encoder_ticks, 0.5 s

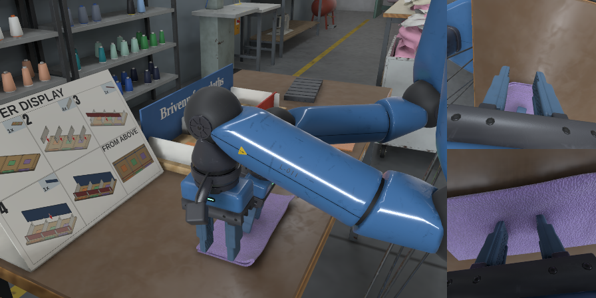R joints -41 -3 96 -7 -84 38, 381 7 20, 21 1 -98, -6 100 0, 44. L joints 4 -14 125 4 -111 -90, 341 216 118, 1 -7 -100, 100 3 1, 36. Torso joints 757. Base. Camera 105 651 527, 42 -80 -44, -89 -46 -1
1584,2014,3143,1965,1095,2478,44,2089,1892,3469,2099,785,1022,36,757,0,0,2048

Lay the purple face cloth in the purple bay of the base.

1583,2010,3140,1963,1105,2480,34,2089,1893,3469,2099,784,1022,36,757,0,0,2048
